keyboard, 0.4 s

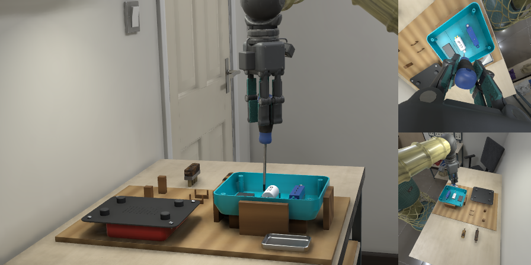R 124 238 1300, 0 100 -1, 41 0 -91, 31. Base. Camera 1339, -1 20 98, 100 4 0

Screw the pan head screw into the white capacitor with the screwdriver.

> r1 q47 x30
